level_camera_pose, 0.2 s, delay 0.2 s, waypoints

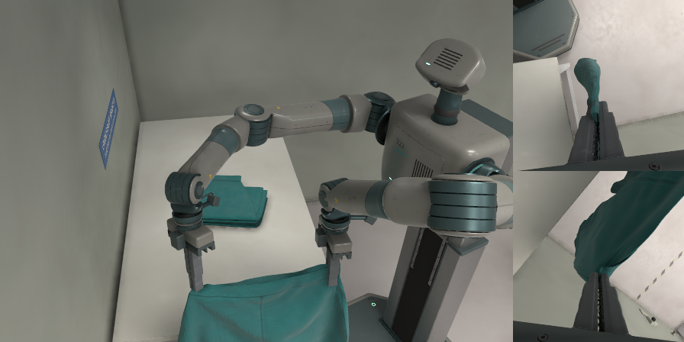R -153 878 702, 5 97 -25, 67 -22 -71, 3. L 189 922 751, 2 99 -14, 14 -14 -98, 4. Base. Camera 2007, 0 60 80, 100 1 0
R462719426505597475567478429003 L547730438502599486514486402004 B500500500

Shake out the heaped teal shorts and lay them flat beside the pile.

R458737429504597475563478425003 L544748442501599486509486401004 B501500500
